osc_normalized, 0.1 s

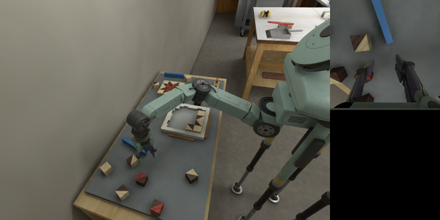R 748 293 925, 0 0 -100, -60 -80 0, 54. Base. Camera 473 688 1647, 28 -68 -68, -95 -32 -7

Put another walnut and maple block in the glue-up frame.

[0.000, 0.000, 0.000, 0.000, 0.000, 0.000, 0.10, 0.009, 0.002, 0.004]
